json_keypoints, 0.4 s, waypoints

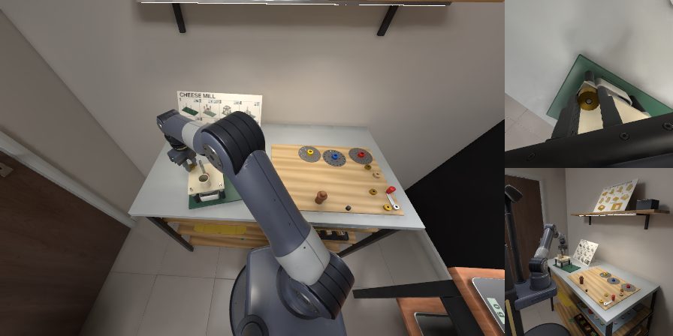R 461 430 119, 0 0 -100, 87 -49 0, 27. Base. Camera 17 157 679, 62 2 -78, 3 -100 0
{"arm": {"points": [460.3, 430.5, 239.4, 440.1, 441.8, 119.4, 481.1, 418.7, 119.5]}, "base": [0.0, 0.0, 0.000]}

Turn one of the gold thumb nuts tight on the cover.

{"arm": {"points": [460.1, 431.4, 239.5, 430.1, 438.3, 119.4, 490.5, 424.0, 119.6]}, "base": [0.1, 0.1, 0.000]}
